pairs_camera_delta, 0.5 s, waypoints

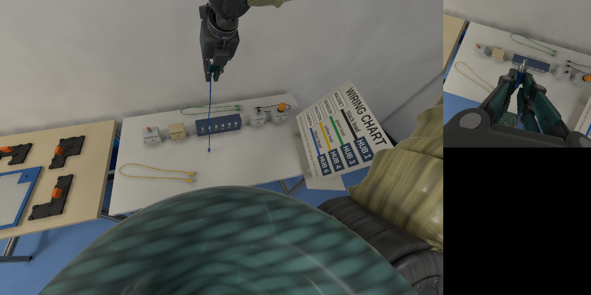R -31 -233 494, -21 16 96, 96 -14 23, 12. Base. Head -14 57. Camera 797, 0 -55 -84

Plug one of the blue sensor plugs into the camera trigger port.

position x=+1 y=+16 z=+21 rotation rx=-2.7 ry=+1.5 rz=-0.9 grip=-12 | base forward=+0 left=+0 turn_left=+0.0
